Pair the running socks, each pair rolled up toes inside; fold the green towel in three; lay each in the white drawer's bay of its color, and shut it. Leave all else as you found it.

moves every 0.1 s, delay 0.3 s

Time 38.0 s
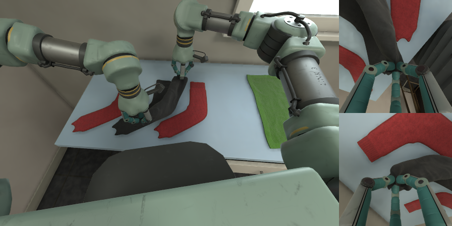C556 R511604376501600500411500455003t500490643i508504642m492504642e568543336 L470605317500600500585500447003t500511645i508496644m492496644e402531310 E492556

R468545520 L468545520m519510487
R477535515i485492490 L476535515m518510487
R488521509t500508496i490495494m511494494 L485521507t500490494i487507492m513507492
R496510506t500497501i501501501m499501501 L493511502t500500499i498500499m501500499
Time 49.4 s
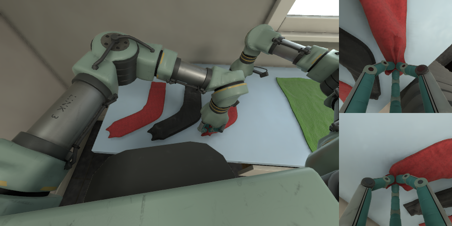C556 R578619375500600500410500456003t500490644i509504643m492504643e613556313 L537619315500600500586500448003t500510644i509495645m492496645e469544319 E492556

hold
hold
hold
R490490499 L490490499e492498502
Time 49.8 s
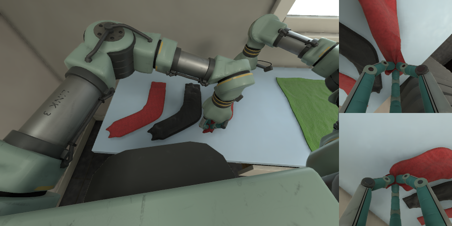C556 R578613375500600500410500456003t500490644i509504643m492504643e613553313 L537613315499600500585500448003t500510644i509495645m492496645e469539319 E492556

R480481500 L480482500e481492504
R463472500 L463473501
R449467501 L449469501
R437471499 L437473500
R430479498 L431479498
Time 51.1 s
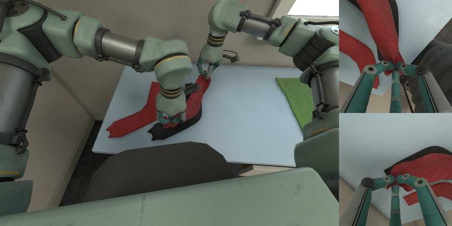C556 R538603375500600500410500456003t500490644i509504643m492504643e591545328 L497603315500600500586500448003t500510644i509495645m492496645e429530319 E492556

R427507497 L428508497
R430516499 L431516500
R440531505 L441532505
R451545511 L451545511
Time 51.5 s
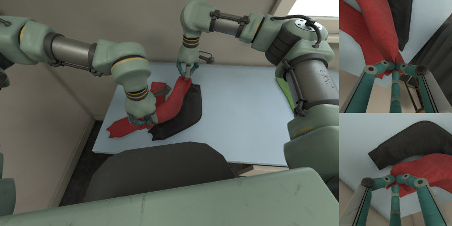C556 R516603374500600500410500456003t500490644i509504643m492504643e574544334 L475603314500600500586500448003t500510644i509495645m492496645e406531312 E492556

R458552518 L458553518
R461553522 L462553522
R468545520 L468545520
R477535514 L476534514m520511486
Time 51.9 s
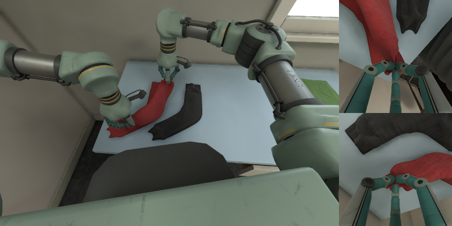C556 R496611375500600499410500456003t500490644i509504643m492504643e556549337 L456611315500600500586500448003t500510644i509495645m492496645e390535303 E492556

R488521509t500509495i488494492m513493492 L485521507t500490495i486508491m514508491
R496510506t500498500i499501499m500500499 L493510502t500501499i497501498m502501498
R500503505t500485503i513509503m486509503 L497503499t500516502i513492502m487492502
R502500505t500490503i509506503m490506503 L498500498t500508502i507495502m493495502
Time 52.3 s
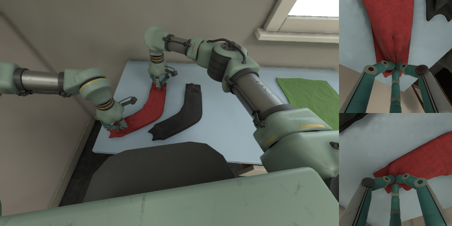C556 R485626381500600499410500456003t500490644i509504643m492504643e539559335 L445626321500600499586500448003t500510644i509495645m492496645e384544298 E492556

R501499504t500484502i516510503m483510503 L498499498t500515502i515490502m485491502
R501499504t500496500i506503501m494504501 L498499498t500504501i505496501m494496501
R501499504t500490500i510506501m490506501 L498499498t500511500i510494500m489494500
R502497504t500488500i511506500m489506500 L498497497t500513500i512493500m488493500
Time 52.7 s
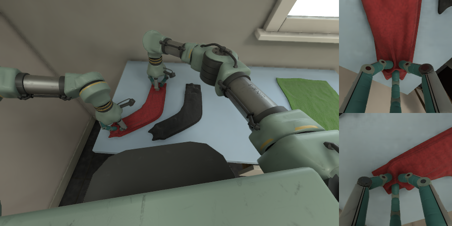C556 R484629384500600500410500456022t500480646i516509645m484509645e535562335 L443629322500600500586500448021t500520646i516491646m485491646e382545298 E492556

R502487502 L499487498i511494500
R502473501 L500473498
R502455499 L501455499
R502442498 L501443499t500501500
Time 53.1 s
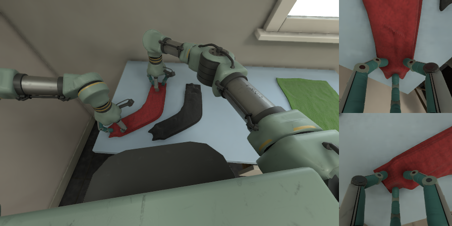C556 R484629385500600500410500456046t500469647i527515647m474515647e533562334 L442629322500600500586500448044t500530647i526485646m474485647e382545297 E492556

R502442498 L501443499
R502450498 L501451498
R501467498 L502467498
R501482498 L501482499
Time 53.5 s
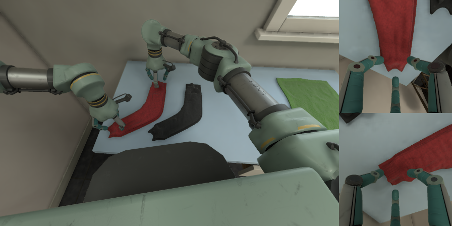C556 R484619386500600500410500456060t500462647i533519647m467519647e534556335 L442619322500600500586500448059t500538647i533481647m467481647e381539295 E492556

hold
hold
hold
hold
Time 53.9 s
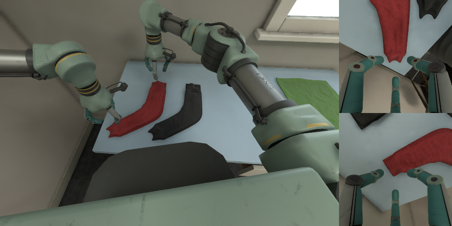C556 R484607386500600500410500456060t500462647i533519647m467519647e534549336 L442607322500600500586500448060t500538647i533481647m467481647e380531293 E492556

hold
hold
R503498498 L502499499
R504499498 L503499499
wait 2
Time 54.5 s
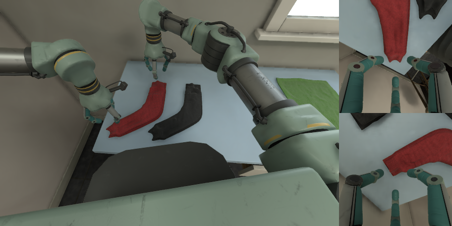C556 R484606386500600500410500456060t500462647i533519647m467519647e534549336 L442606322500600500586500448060t500538647i533481647m467481647e380531293 E492556

hold
hold
hold
B500501506
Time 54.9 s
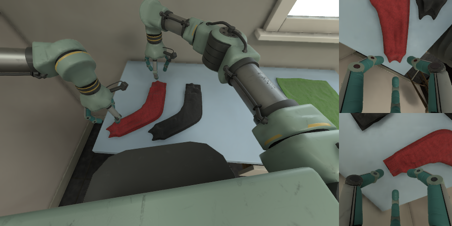C556 R485607386500600500410500456060t500462647i533519647m467519647e535549336 L442606322500600500586500448060t500538647i533481647m467481647e380531294 E492556

B500503517
B499505533
R499498497 B498507547
B498509559
B498511569
B498512576
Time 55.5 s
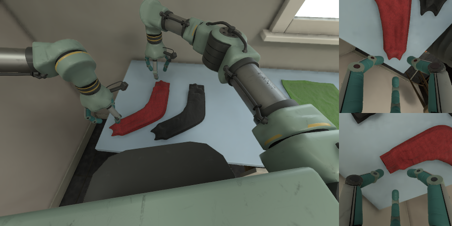C556 R485607386499600500410499456060t500462647i533519647m467519647e534549335 L442606321499600500586500448060t500538647i533481647m467481647e380531293 E492556

B497512580
B497512580
B497512578
B498512573
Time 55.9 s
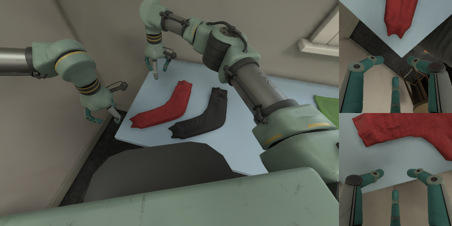C556 R485606386500600500410500456060t500462647i533519647m467519647e535549335 L442606321500600500586500448060t500538647i533481647m467481647e380531293 E492556

B498510564
B498508552
B498506539
B499504524
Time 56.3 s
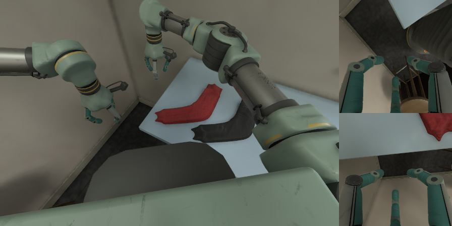C556 R485606386500600500410500456060t500462647i533519647m467519647e535549336 L442606321500600500586500448060t500538647i533481647m467481647e381531294 E492556

hold
hold
hold
hold
